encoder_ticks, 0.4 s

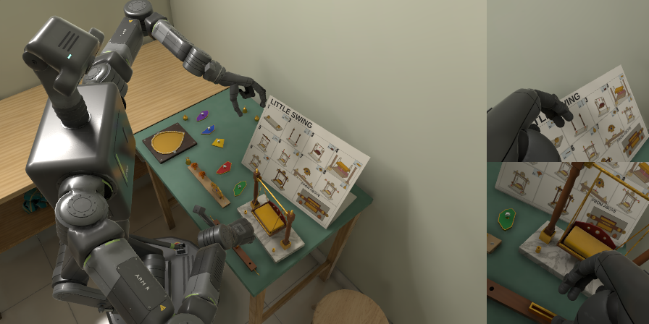R joints 72 56 -108 125 -149 39 -112, 344 -114 84, -11 18 -98, 86 51 0, 26, tips 15 26 124, 23 67 125, 6 67 125, -10 40 66, -21 39 60. L joints 113 76 -113 135 -135 47 -79, 439 206 331, 29 -50 -82, -95 -23 -19, 63, tips 15 -7 125, 23 -86 126, 7 -85 125, -10 -40 66, -21 -39 60. Torso joints 354. Base. Camera 297 -648 1110, 9 63 -77, 99 -13 0
2864,2684,819,3473,349,2496,774,26,15,26,124,23,67,125,6,67,125,-10,40,66,-21,39,60,3336,2912,762,3585,513,2579,1155,63,15,-7,125,23,-86,126,7,-85,125,-10,-40,66,-21,-39,60,354,0,0,2048

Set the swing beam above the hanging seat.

2778,2647,832,3419,258,2481,812,26,15,26,124,23,68,125,6,68,125,-10,40,67,-21,39,60,3336,2912,762,3585,513,2580,1155,63,15,-8,125,23,-86,126,7,-85,125,-10,-40,66,-21,-39,60,354,0,0,2048
